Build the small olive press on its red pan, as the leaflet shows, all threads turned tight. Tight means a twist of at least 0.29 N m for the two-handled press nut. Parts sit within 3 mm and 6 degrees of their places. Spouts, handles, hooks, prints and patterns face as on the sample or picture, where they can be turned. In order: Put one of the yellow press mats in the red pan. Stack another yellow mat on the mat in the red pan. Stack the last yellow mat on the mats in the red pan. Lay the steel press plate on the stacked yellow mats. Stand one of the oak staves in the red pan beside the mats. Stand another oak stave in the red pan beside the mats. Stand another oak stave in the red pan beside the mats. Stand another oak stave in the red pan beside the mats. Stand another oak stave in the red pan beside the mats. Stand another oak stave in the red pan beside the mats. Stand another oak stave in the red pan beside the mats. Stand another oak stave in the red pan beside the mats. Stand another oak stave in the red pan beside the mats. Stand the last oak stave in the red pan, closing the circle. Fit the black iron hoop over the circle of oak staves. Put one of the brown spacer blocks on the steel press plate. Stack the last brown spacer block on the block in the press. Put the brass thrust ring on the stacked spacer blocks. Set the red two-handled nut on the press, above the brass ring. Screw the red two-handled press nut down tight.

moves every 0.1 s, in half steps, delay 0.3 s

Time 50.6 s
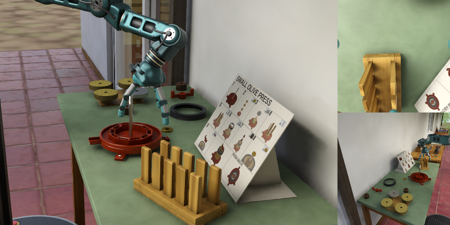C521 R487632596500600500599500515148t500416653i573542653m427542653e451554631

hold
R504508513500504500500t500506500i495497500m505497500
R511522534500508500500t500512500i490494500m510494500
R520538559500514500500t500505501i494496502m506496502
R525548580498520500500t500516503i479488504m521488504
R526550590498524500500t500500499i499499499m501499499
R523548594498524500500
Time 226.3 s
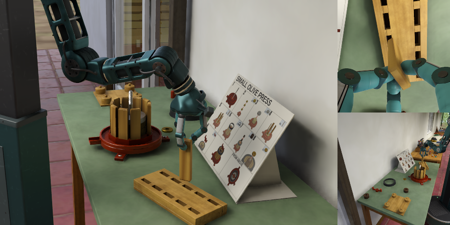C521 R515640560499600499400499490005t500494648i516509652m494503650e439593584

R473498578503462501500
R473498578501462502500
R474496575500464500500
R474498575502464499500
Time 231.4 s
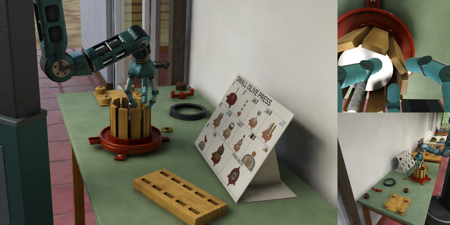C521 R480640642503600496487496401037t500474652i523513652m477513653e419597598

Rt500475504i521512504m479512504
Rt500447500i548527499m453527499
Rt500435488i561535487m438536486
Rt500445481i552530480m448530480
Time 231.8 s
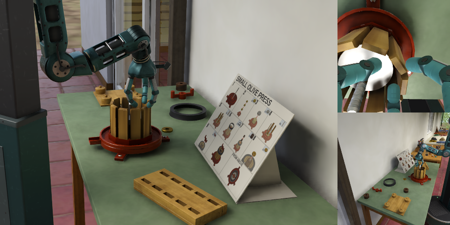C521 R480640642503600495487496401038t500473653i523514653m476514653e419597598

Rt500457481i531518483
Rt500474486m475514485
hold
Rm498501498
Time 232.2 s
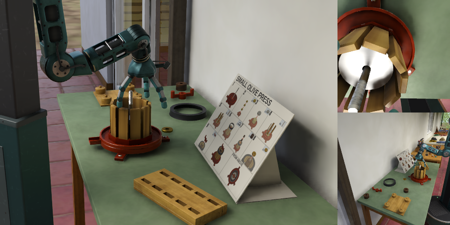C521 R480639642503600496487496401148t500406645i587550643m419547647e419597598

hold
Rt500499498
hold
R499496510t500508506i496497502m504498502
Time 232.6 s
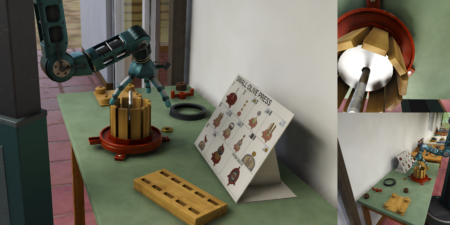C521 R480640642503600495487496401148t500392636i594555637m406554637e419597598

R495488528500500504500t500507506i495497503m505497503
R490484550501502506500m505497503
R485484574503504505500t500504503i495497503m505497503
R484486588502504503500t500504503i496497503m504498503
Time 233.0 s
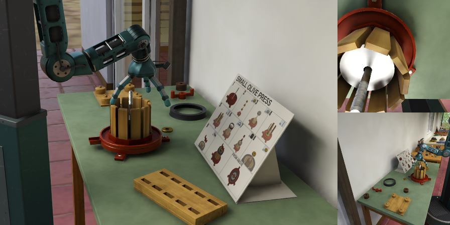C521 R480639643502600495487496401148t500395638i592553639m409553639e419597598

R485490594503504505500i496498503
R486502591504504507500t500503502i495497503m505497503
R487524586503504505500t500500499i499500501m500500501
R486546575t500499500
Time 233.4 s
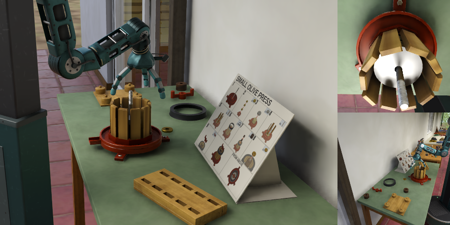C521 R476636660499600496484496401148t500401643i587550642m414549643e424596604

R488566560503502498500t500499500m498501499
R488578546504502495500
R489582537503502494500
R490576527503502494500i499500500
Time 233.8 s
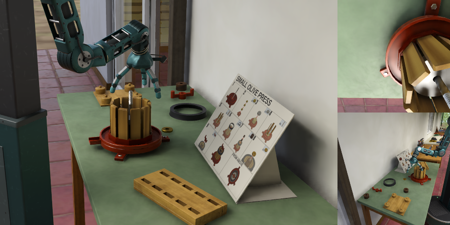C521 R474641676495600497482497402148t500402643i585549644m415549644e429594612

R492560518
R494538510501500497500
R498516504
R500504500
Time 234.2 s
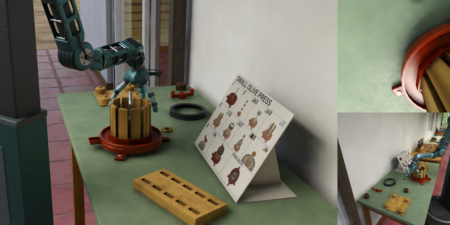C521 R471660685499600499480499402148t500401644i585549643m415549644e429593616

hold
hold
hold
B499500504
B497500512
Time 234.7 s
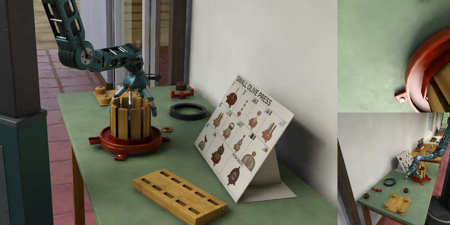C521 R471663686500600499481499402148t500401644i585549643m415549644e429593617

B494500524
B492500535
R497498499 B489500545
B487499554
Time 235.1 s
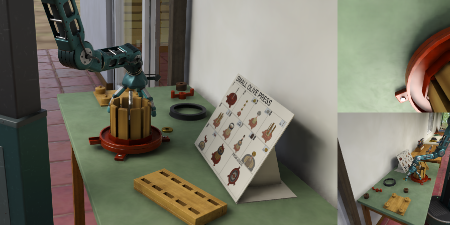C521 R469663687500600499482499402148t500401644i585549643m415549644e429593617

R498500501 B485499562
R498500501 B484499567
B483499571
B482499575
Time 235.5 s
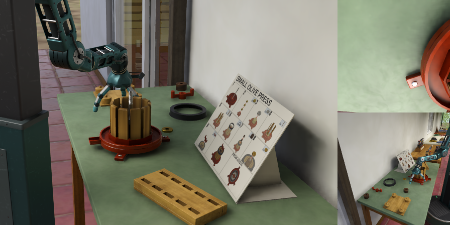C521 R452663690500600499495499400148t500401644i585549643m415549644e421593616

B481499578
B481499578
B481499577
B482499573
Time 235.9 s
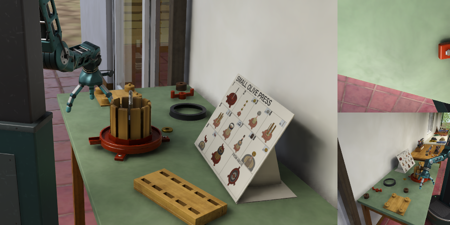C521 R424663691500600499517499401148t500401644i585549643m415549644e410593612

R500500500 B484499568
B485499562
B487499554
R502500500 B489499545
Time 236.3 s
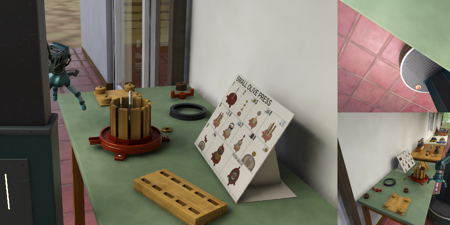C521 R394663685501600499539499408148t500401644i585549643m415549644e399593604

B492499534
B494500524
R501500502 B497500513
R503500503 B501500504
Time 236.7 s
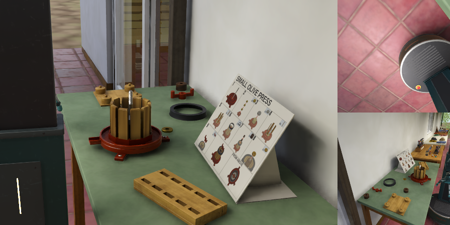C521 R373663676501600499554499416148t500401644i585549643m415549644e392593598

B509500499
B519500499
B530500500
B540500500
